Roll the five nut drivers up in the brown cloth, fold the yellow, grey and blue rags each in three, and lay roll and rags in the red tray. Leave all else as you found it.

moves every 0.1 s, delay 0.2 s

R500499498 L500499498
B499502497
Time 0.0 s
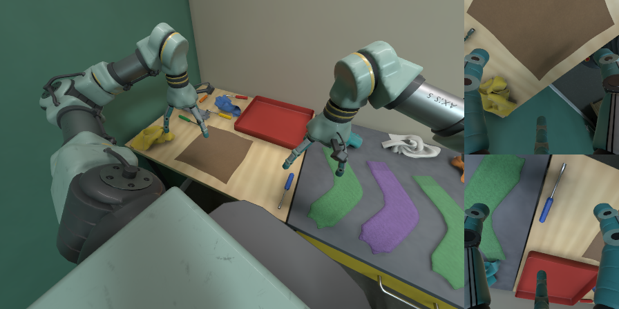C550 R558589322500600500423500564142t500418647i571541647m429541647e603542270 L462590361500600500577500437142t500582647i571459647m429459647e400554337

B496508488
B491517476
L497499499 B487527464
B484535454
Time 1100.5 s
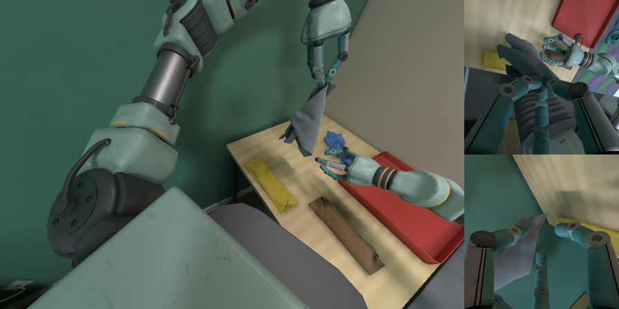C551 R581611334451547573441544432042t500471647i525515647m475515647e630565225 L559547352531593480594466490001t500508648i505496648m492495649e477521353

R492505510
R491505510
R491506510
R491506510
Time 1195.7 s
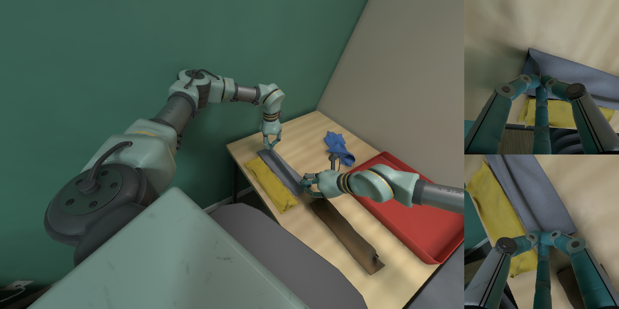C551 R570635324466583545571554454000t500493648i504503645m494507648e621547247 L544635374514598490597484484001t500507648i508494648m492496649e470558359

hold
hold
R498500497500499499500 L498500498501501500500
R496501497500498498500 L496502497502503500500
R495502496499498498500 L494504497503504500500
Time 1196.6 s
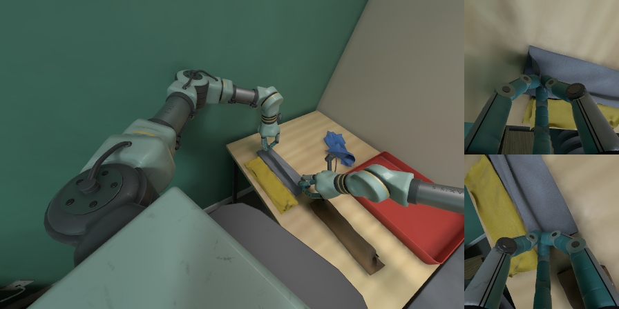C551 R569637323466584543573552456000t500493648i504503645m494507648e620547248 L542637374513599492596485478001t500507648i508494648m492496649e469558359

R495504496499499498500 L495505497502503501500
R496504497e495499507 L495506497502502502500
R496504498498500498500e494498508 L496506498502502502500
R497504498 L497506498502502502500
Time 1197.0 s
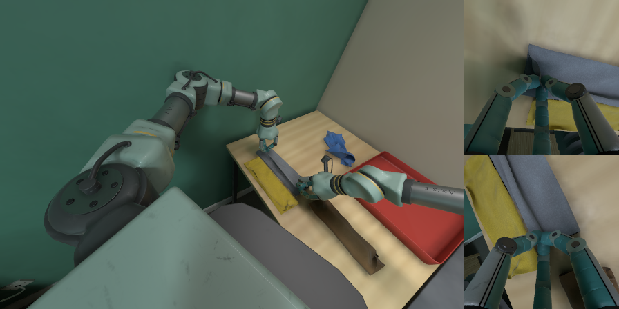C551 R567639323468585542575550457000t500493648i504503645m494507648e619547250 L540639373512599495596487474001t500507648i508494648m492496649e468559359

R497503497498500499500 L497504498
R498501497 L498501498501501501500
hold
hold
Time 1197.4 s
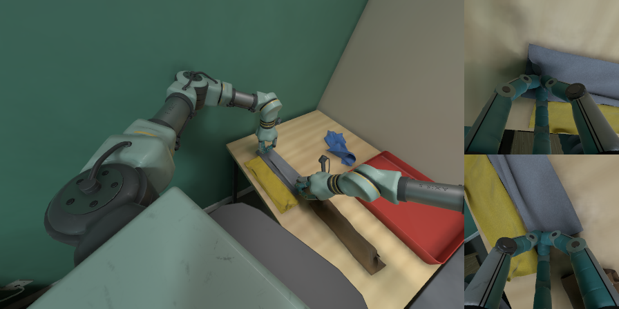C551 R566639322469586540576548456000t500493648i504503645m494507648e617546252 L539641373510599496595489472001t500507648i508494648m492496649e468559359

hold
R500499498500500499500t500511494i492494494m512489491 Lt500488493i487509491m514508490
Rt500501497i500499498m503495495 Lt500498496i496504495m505502494
Rt500490499i510505501m492501498 Lt500509498i506498498m494496498
Rt500487499i514508502m488503499 Lt500513499i510496499m491494499
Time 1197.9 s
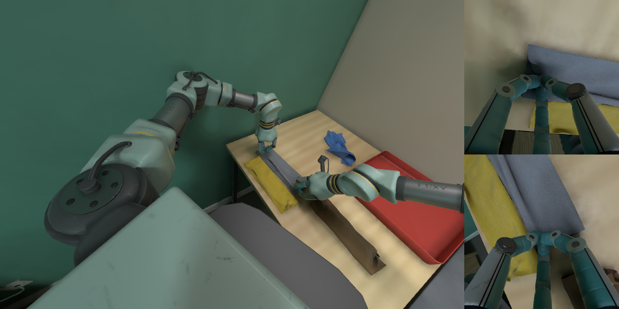C551 R566640323469587540576547456000t500493648i504503645m494507648e617546253 L539641373510599496595490472001t500507648i508494648m492496648e468559359

Rt500488499m488504500 Lt500514500i511494500m490493500
Rt500494500m493503501 Lt500508500i507496500m494496500
Lt500502500i503498500
hold
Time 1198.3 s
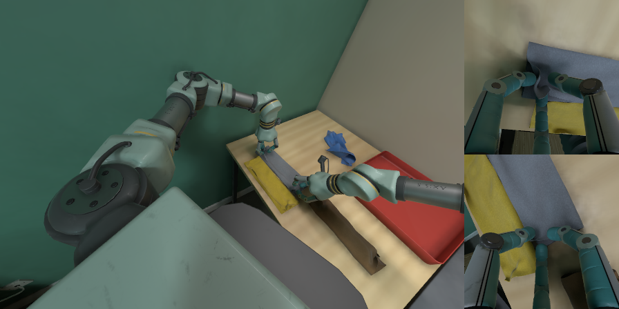C551 R566640322470587540577547456022t500480646i516509647m483510646e617546253 L539641373510599497595490472023t500520647i517490646m483490646e468559359

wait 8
R500497497 L497498499502500505500
R500494496 L495498499503500510500
R501492495 L494497499504501514500
R501492494 L493498499504501516500
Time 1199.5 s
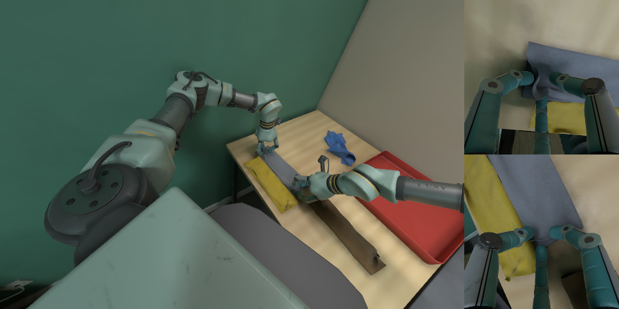C551 R566640322470587540577547456025t500479647i518511647m482510647e617546253 L539641373508600497596491472026t500521647i518489646m482490646e469559359

R502492495 L492497499504500515500
R502491495 L491498500503500513500
R502490496 L491497501502500511500
R502490496 L490498501501500510500
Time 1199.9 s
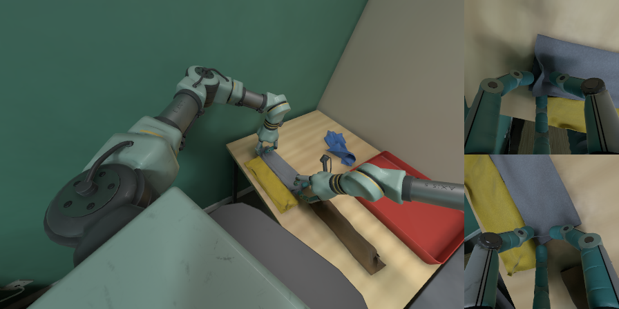C551 R567637321470587540577547456025t500479647i518511647m482510647e618544251 L536641373490600502595510471026t500521647i518489646m482490646e477555358

R502491497 L490498501501500509500
R502491497 L490499501501500508500
R502491497 L491498501501500508500
R503490497500502501500 L491497501501500508500
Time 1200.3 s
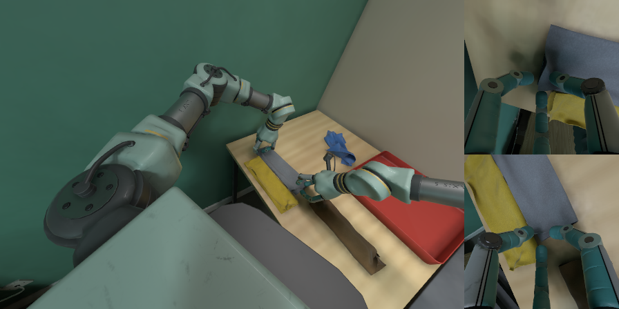C551 R568634320470587540577547456025t500479647i518511647m482510647e618541250 L532641374478597503593522472026t500521647i518489646m482490646e482553357

R504490498500507502500 L493494501501500507500
R506491499499512504500 L495492501500500505500
R508491501499517505500 L498490500
R509492502499519505500 L499488500
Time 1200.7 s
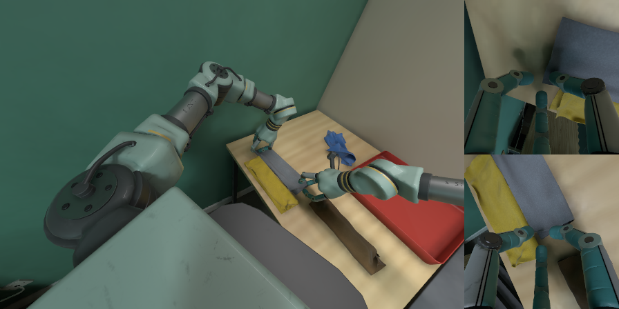C551 R569631320470586540575548454025t500479647i518511647m482510647e619540248 L529640375468595505591532472026t500521647i518489646m482490646e486552356

R509492502499521505500 L499487500
R508493502498521506500e504505495 L499487500
R509493502498521506500 L500488500
R509493502499520506500 L503488500501499498500
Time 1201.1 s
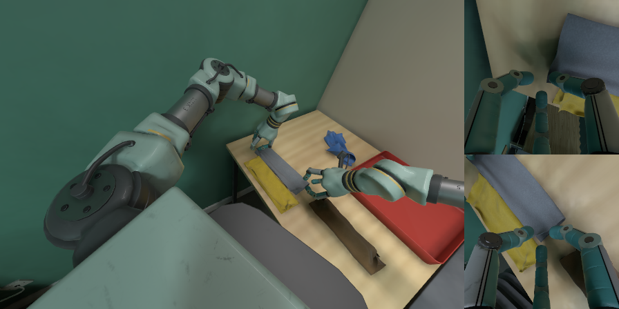C551 R573628321474585546560551438025t500479647i518511647m482510647e621541245 L528636376466594504590533472026t500521647i518489646m482490646e486550356

R511495503501519505500 L509489500501497495500
R512496504502519505500 L516489500502494491500
R513496506502520505500 L521490499502492489500
R514496506502520506500 L524490499502492487500
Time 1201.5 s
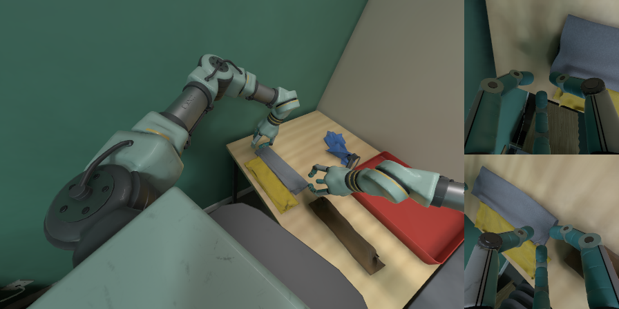C551 R576627323480584550538554425025t500479647i518511647m482510647e623544242 L529633376469595504591531473026t500521647i518489646m482490646e485548356

R514496507503521506500 L524490499502492487500
R515496506503521506500e503514495 L525489500502491487500
R514496507503521506500e502512497 L525489499502491487500
R514496507503520506500 L525489499502491487500
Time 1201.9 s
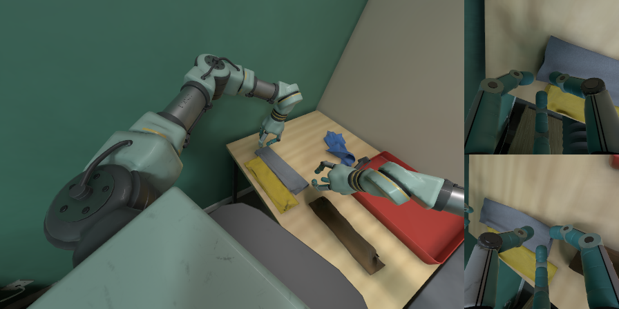C551 R582626325487582556514558419025t500479647i518511647m482510647e625549239 L538630376482598504597518483026t500521647i518489646m482490646e484548357

R514497507503521506500 L524490499502492486500
R514496507503521506500 L524490500502491486500
R515496507503521506500 L524490499502491486500
R515496507502521506500 L525490498503491487500
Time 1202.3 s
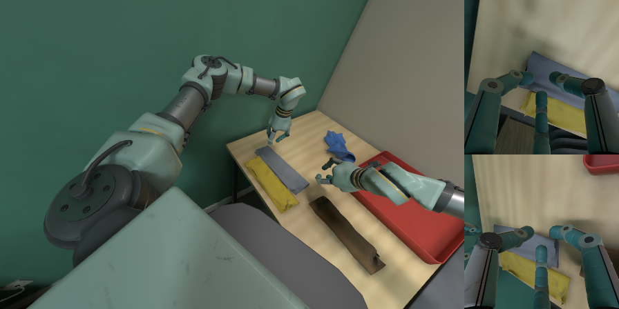C551 R587624328497579561489560421025t500479647i518511647m482510647e626553237 L548626376498600505600503494026t500521647i518489646m482490646e482549357

R515496507502520505500 L524489498503492487500
R513496506502519505500 L523490499502492488500
R510497505502516504500e496504507 L518492499501494490500
R507497504502512503500 L513494499501496492500
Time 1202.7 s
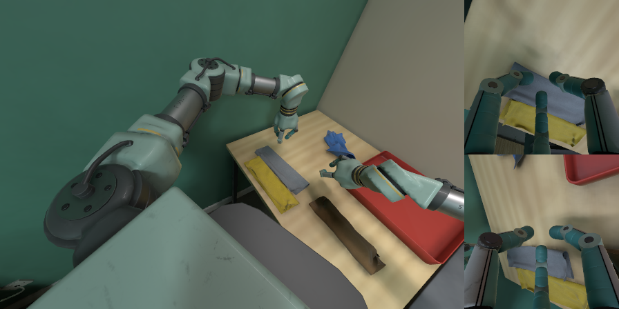C551 R594623331507577563464561429025t500479647i518511647m482510647e626557238 L557623376514599509599486505026t500521647i518489646m482490646e481550357

L507496499
L502498499501499498500
hold
hold
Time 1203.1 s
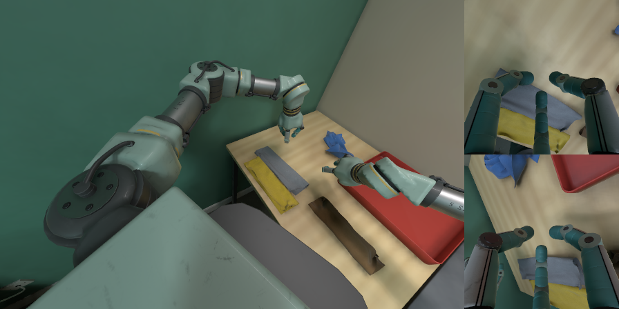C551 R597624333514577563451560437025t500479647i518511647m482510647e625559239 L563622376523597511596476511026t500521647i518489646m482490646e481552357

hold
B501501499
B507505491
B518512477
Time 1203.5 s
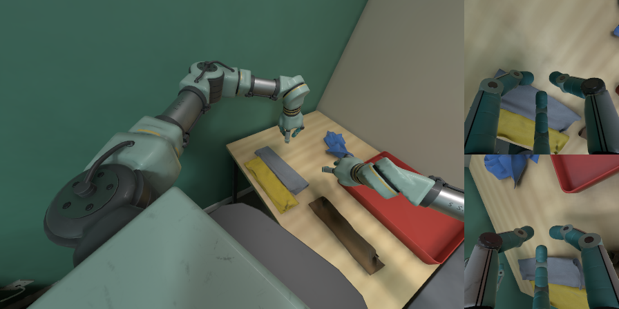C551 R597624333514577563451560437025t500479647i518511647m482510647e625559239 L563622377523597512596475511026t500521647i518489646m482490646e481552357

B527517465
B528518464
R500500503 B520514474
hold
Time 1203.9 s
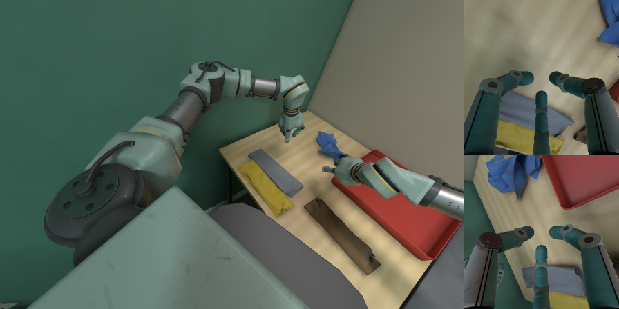C549 R597619339514576563451561437025t500479647i518511647m482510647e625555246 L564618383523596512596475511026t500521647i518489646m482490646e479548362

hold
hold
hold
hold
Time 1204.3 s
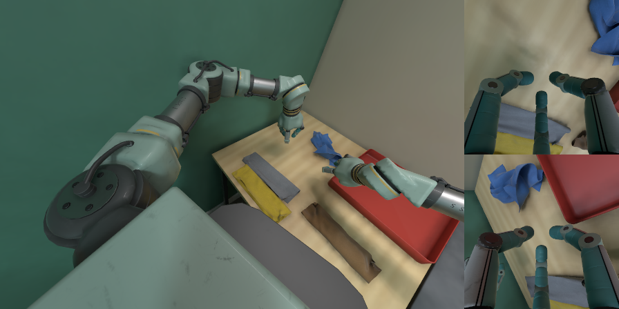C551 R593622331514576563451561437025t500479647i518511647m482510647e622557236 L560621374523596512596475511026t500521647i518489646m482490646e477551355

hold
hold
hold
hold
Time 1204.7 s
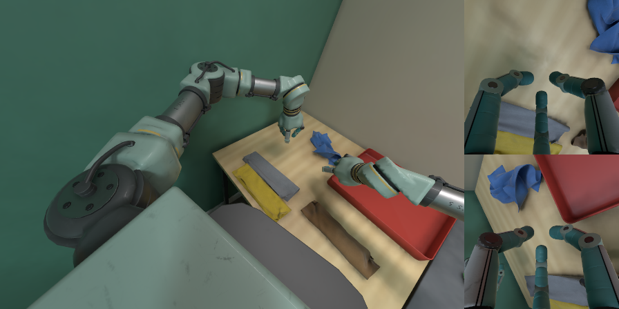C550 R598623335514577563451560437025t500479647i518511647m482510647e626558241 L564621379523597512596476511026t500521647i518489646m482490646e482551359

hold
hold
hold
L504501497502502499500t500506500i505497501m494497501
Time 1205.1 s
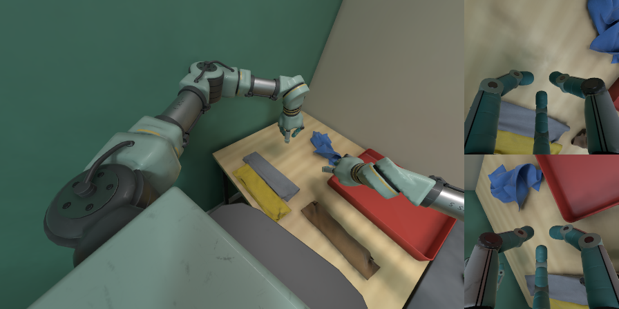C550 R602621333513576563452561437025t500479647i518511647m482510647e631556240 L568619376523596512596475512026t500521647i518489646m482490646e485550356

L508502494504505498500
L514504490507508497500
R499498498 L519506488509511497500t500502500m498499500
L522508487510512496500
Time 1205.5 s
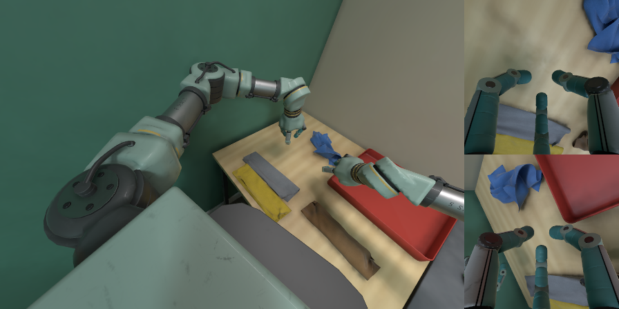C551 R602621333513577563452560437025t500479647i518511647m482510647e631556239 L570620375525596514596474508035t500526647i522487647m478487647e486550356

L524509487511513496500
L523508487511513496500
L524508486511513496500
L523508487511513495500
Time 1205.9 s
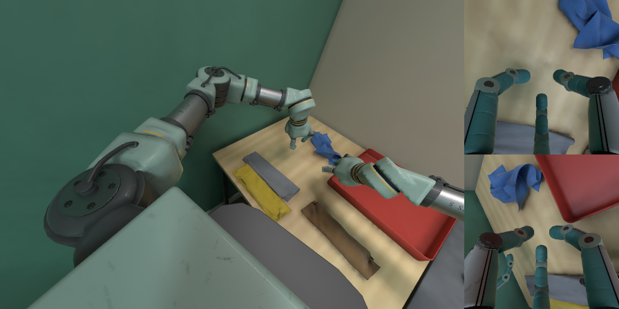C550 R602621333513577563452560437025t500479647i518511647m482510647e631556240 L578624372532592522595470490037t500527647i523487647m477487647e489552355

L523509487510513495500
L521508490510512496500
L520509493508510497500
L519508498507507498500
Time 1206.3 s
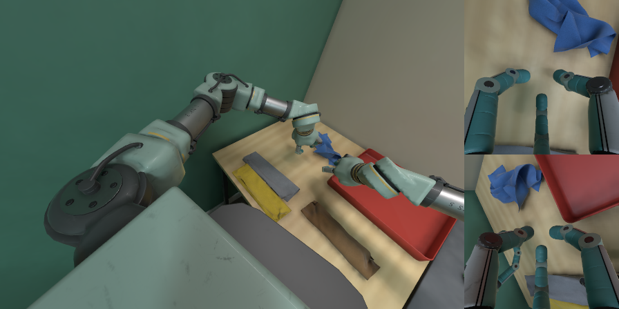C550 R602621333513577563452560437025t500479647i518511647m482510647e631556240 L587627368541587528590467471037t500527647i523487647m477487647e494556353

L518509501505505499500
L517509502504504499500
L516509502504504499500
L516508503504504499500
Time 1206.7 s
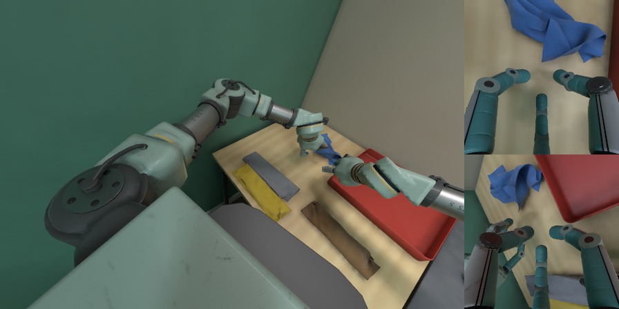C550 R602621333513577563452560437025t500479647i518511647m482510647e631556240 L594630367545584531586469460037t500527647i523487647m477487647e499559351

L516508503504504499500
L516509503503504499500
L515508503503504499500
L512507503
